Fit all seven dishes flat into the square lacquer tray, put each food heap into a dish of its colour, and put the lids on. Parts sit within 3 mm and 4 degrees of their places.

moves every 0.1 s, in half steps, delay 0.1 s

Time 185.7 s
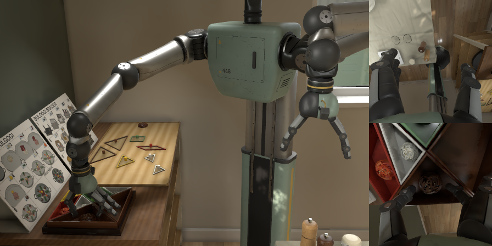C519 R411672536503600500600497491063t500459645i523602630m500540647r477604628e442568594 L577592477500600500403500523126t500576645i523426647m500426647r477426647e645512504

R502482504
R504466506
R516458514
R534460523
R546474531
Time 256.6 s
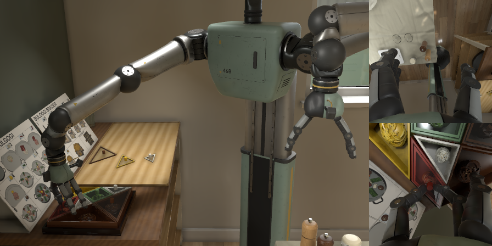C519 R389667546504600498580496441012t500483644i523584643m500513646r477581644e445569590 L580592478501600500402500521126t500576645i523426647m500426647r477426647e648513505

R504476506t500497500i500504498m500504500r500504498
R502466512t500494500i500508495m500508500r500509494e476472518
R498466536500498500500i500507495r500511493e446458558
R492468560502496500500t500497500i500512491r500512492e437456584
R483474586500492500500r500512491
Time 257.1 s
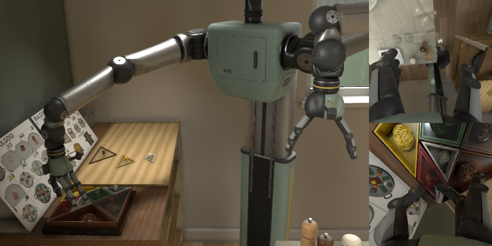C519 R387659552503600499581497442025t500478644i523591638m500520646r477593637e434560603 L581593477500600500402500521126t500576645i523426647m500426647r477426647e648512505

R477488610500486498500i500507494r500509493
R473496624500484500500i500504497r500506495
R473500624500482500500i500504497
R475500624502480500500
R481500626502478500500i500504496r500501499
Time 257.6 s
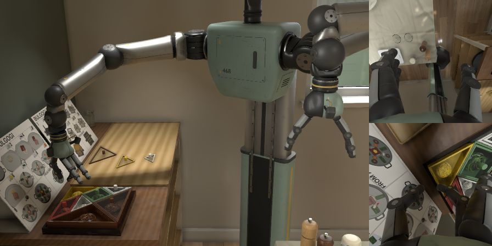C519 R379658585502600500590498456025t500478644i523599633m500521646r477602630e423555635 L580592478500600500402500521126t500576645i523426647m500426647r477426647e648513505

R493500626500480500500i500504496
R507500630500480502500i500503497
R525498624500482502500
R541498622500484500500
R559498614500486500500
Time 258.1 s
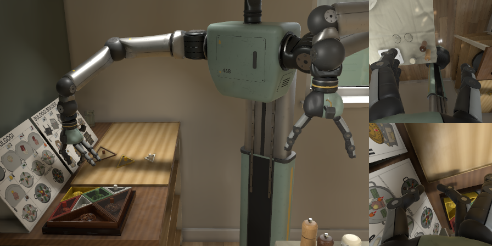C519 R383658619500600500596500473025t500478644i523602629m500521646r477602629e426552668 L580592478501600500402501521126t500576645i523426647m500426647r477426647e648512505

R573498607500490500500
R583498595
R593500591
R597500585
R597500583500500498500e569496585
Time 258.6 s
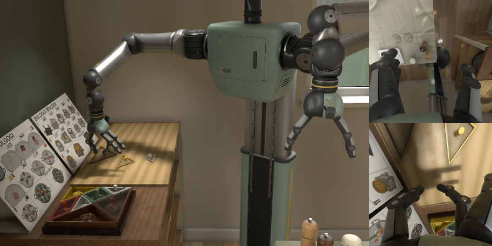C519 R405658645499600500597501477025t500478644i523602629m500521646r477602629e442550699 L580592478501600500402501521126t500576645i523426647m500426647r477426647e647512505

R589508577e569500575
R578518565e558500554
R558526548e540496536
R536532530
R518530514
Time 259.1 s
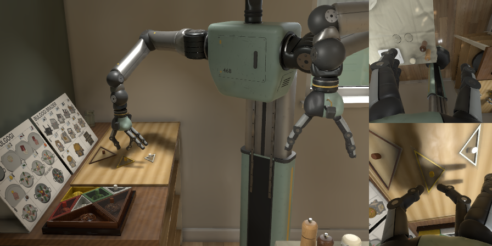C519 R423662661500600500597500477026t500478644i523602629m500521646r477602629e455550712 L580592478500600500402500521126t500576645i523426647m500426647r477426647e647512505

R506522506
R504514504
R502506502
hold
hold
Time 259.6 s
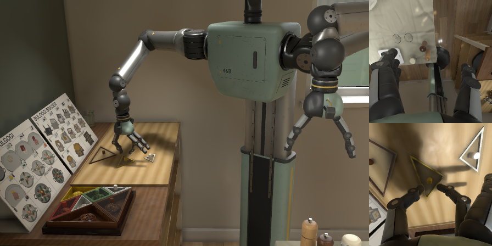C519 R424667662500600500597500477026t500478644i523602629m500521646r477602629e454550711 L580592478501600500402501521126t500576645i523426647m500426647r477426647e647512505

R502500500
R502500500
hold
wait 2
R502498498
hold
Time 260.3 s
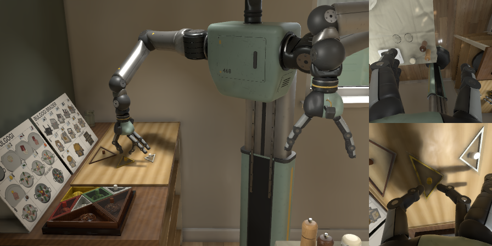C519 R424667662500600500597500477026t500478644i523602629m500521646r477602629e454550711 L580592478501600500402501521126t500576645i523426647m500426647r477426647e647512505

R500498498
hold
hold
R500512504
R498524504
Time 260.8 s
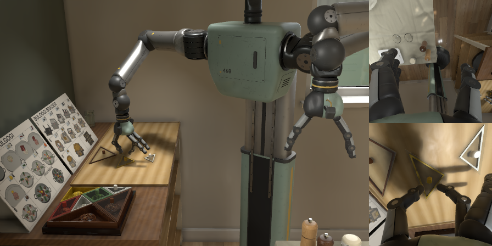C519 R424669661500600500597500477026t500478644i523602629m500521646r477602629e453550710 L580592478501600500402501521126t500576645i523426647m500426647r477426647e647512505

R498526504
R500524504
R502518502
R502510500
hold
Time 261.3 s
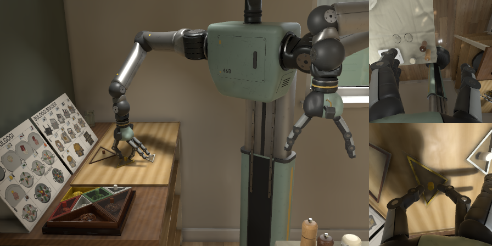C519 R423674662500600500597500478026t500478644i523602629m500521646r477602629e450550708 L580592478501600500402501521126t500576645i523426647m500426647r477426647e647512505

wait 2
Rt500502500m500497500
Rt500504500m500496500
Rm500496500
Rt500504500m500496500
Rt500504500m500496500
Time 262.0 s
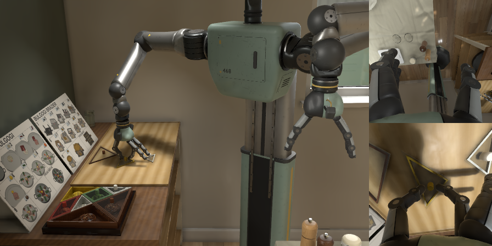C519 R423675661500600500597500478019t500481644i523602629m500517646r477602629e450551707 L580592478501600500402501521126t500576645i523426647m500426647r477426647e647512505

Rm500496500
Rt500504500m500496500
Rm500496500
Rt500499500m500499499
Rt500504498i500498502m500492496r500498502
Rt500509496i500495504m500485493r500494505
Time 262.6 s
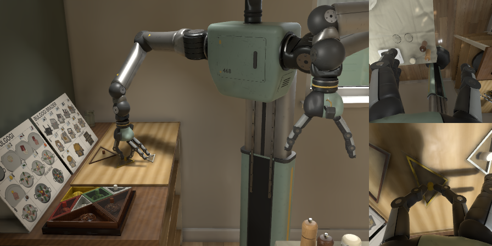C519 R423675661500600500597500478012t500484645i523602629m500514646r477602629e450551707 L580592478501600500402501521126t500576645i523426647m500426647r477426647e647512505

Rt500512495i500494505m500482492
R502488502i500494505r500494505
R502466502i500494505r500494505
R502440500i500493505m500484493r500494505
R502418500i500493504r500494504
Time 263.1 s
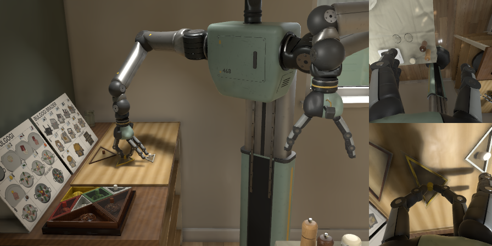C519 R423671662500600500597500478009t500485644i523595635m500512645r477595635e452550709 L580592478501600500402501521126t500576645i523426647m500426647r477426647e647512505

R494414478500486500500i500493504
R478428440500460500500i500493504r500497502
R469454412500440500500i500493504r500495503
R465478404500434500500i500493504
R467492408500432500500i500494503r500497502
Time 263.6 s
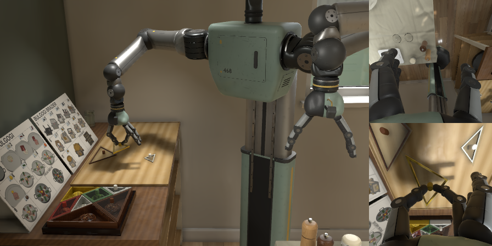C519 R418652648500600499599501510009t500485644i523583643m500512645r477587641e446549704 L580592478500600500402500521126t500576645i523426647m500426647r477426647e647512505

R471498418500432502500r500498501
R475498426500432502500
R475496428500432502500
R475496428500432502500
R475498426500432502500i500499500r500498501
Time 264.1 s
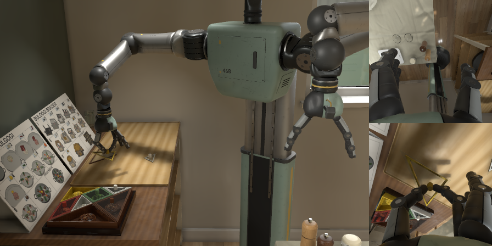C519 R410652625500600499572501570009t500485644i523579645m500512645r477584643e433551686 L580592478501600500402501521126t500576645i523426647m500426647r477426647e647512505

R475498430500434500500e465498428
R475498428500432500500e469494424
R473496426500432502500e473498422
R475498424500430502500e477506420
R471496420500432502500e479504412
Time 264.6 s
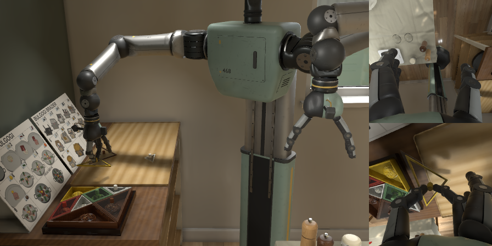C519 R402652604500600499514501599009t500485644i523577645m500512645r477582644e425552665 L580592478501600500402501521126t500576645i523426647m500426647r477426647e647512505

R469498416500434500500
R467502412500436500500
R469512412500442502500
R477520430500460502500
R484530458498476502500
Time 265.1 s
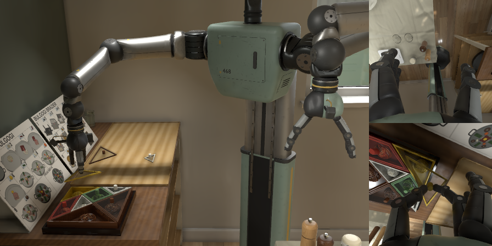C519 R393654580501600499457501590009t500485644i523577645m500512645r477582644e423553639 L580592478501600500402501521126t500576645i523426647m500426647r477426647e647513505

R492530482498490500500
R500522496
R502512502500500502500
R502506502
R502504502
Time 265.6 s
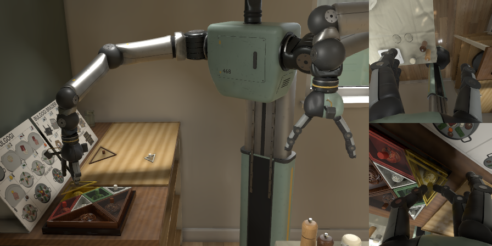C519 R391660576501600499451501587009t500485644i523577645m500512645r477582644e423556634 L580592478501600500402501521126t500576645i523426647m500426647r477426647e648513505

hold
hold
hold
hold
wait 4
R502506500500498498500
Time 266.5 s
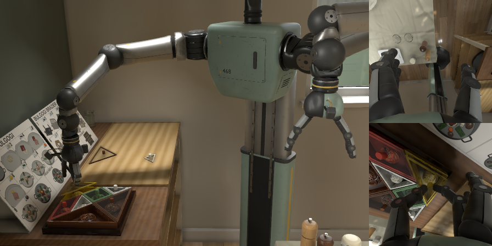C519 R391661576501600499451501587009t500485644i523577645m500512645r477582644e423556634 L580592478501600500402501521126t500576645i523426647m500426647r477426647e648513505

R502516502
R502520502
R502516502
R504512502
R502508502
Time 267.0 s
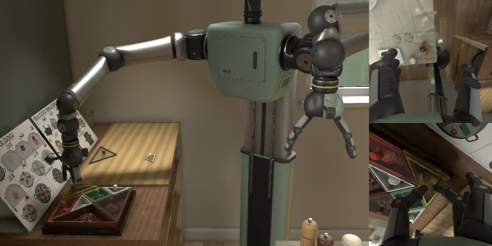C519 R391665576502600499450502587009t500485644i523577645m500512645r477582644e424558633 L580592478501600500402501521126t500576645i523426647m500426647r477426647e648513505

R502504502
R502502502
hold
hold
hold
R502502502500500504500
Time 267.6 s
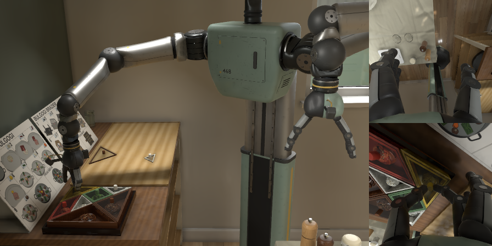C519 R392667576502600499450502587009t500486644i523577645m500512645r477582644e424559632 L580592478501600500402500521126t500576645i523426647m500426647r477426647e648513505

R502502502500500506500
hold
hold
hold
R502502502500500504500
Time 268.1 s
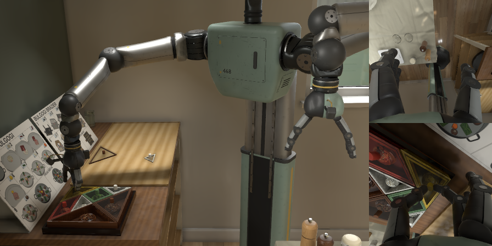C519 R392667576499600499450500587008t500486644i523577645m500512645r477582644e424559633 L580592478501600500402500521126t500576645i523426647m500426647r477426647e647513505

R502502502500500506500
R502504502
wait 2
R500504504
R500502504
R498502504
hold
